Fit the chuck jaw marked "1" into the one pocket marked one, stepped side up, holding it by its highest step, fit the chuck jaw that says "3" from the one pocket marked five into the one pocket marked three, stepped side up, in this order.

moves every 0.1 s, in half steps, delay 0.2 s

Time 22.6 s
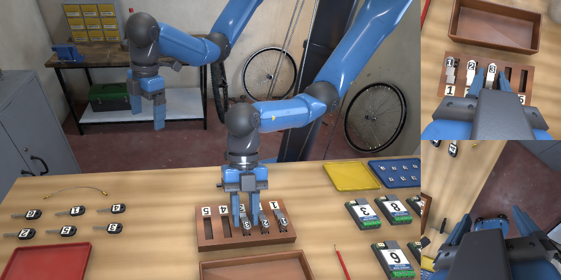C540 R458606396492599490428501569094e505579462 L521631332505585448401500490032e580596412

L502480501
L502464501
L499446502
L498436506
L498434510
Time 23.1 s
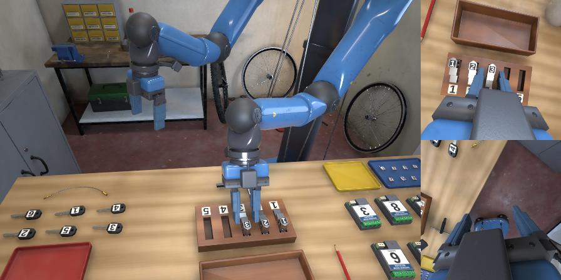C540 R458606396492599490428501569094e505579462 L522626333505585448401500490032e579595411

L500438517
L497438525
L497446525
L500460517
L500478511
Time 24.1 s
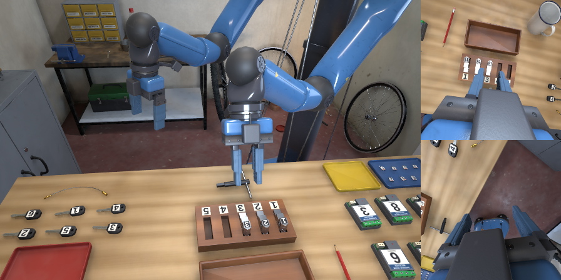C540 R458606396492599490428501569094e505579462 L521604339505585447401500490032e575592411

hold
hold
hold
hold
hold
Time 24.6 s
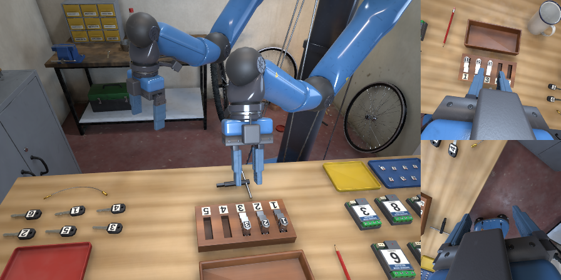C540 R458606396492599490428501569094e505579462 L521604339505585447401500490032e575592411

hold
hold
hold
hold
hold
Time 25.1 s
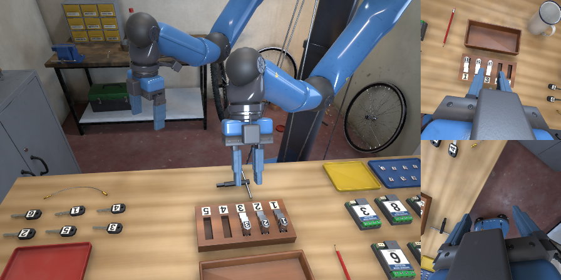C540 R458606396492599490428501569094e505579462 L521604339505585448401500490032e575592411

done
